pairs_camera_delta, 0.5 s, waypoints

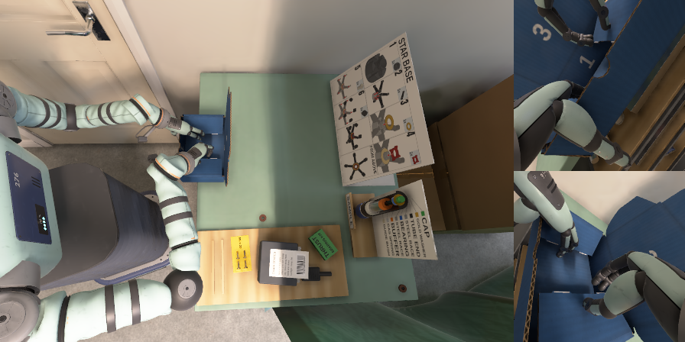R -177 -44 898, 3 22 97, 63 -76 15, 22, tips 13 23 104, 18 57 105, 3 58 105. L -243 -125 977, 6 18 98, -99 -13 8, 81, tips 13 10 103, 17 -81 106, 4 -90 105. Base. Camera 930, 7 -27 -96

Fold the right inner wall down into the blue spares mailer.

R: position x=+0 y=+25 z=+32 rotation rx=-12.3 ry=-4.3 rz=+3.4 grip=-22 thumb thumb_x=+2 thumb_y=+24 thumb_z=-8 index index_x=+0 index_y=-18 index_z=-5 middle middle_x=+0 middle_y=-13 middle_z=-3 | L: position x=+0 y=-7 z=+6 rotation rx=+0.5 ry=-1.9 rz=+1.1 grip=-1 thumb thumb_x=+0 thumb_y=+0 thumb_z=+0 index index_x=+0 index_y=+7 index_z=+1 middle middle_x=+0 middle_y=+1 middle_z=+0 | base forward=+0 left=+0 turn_left=+0.0
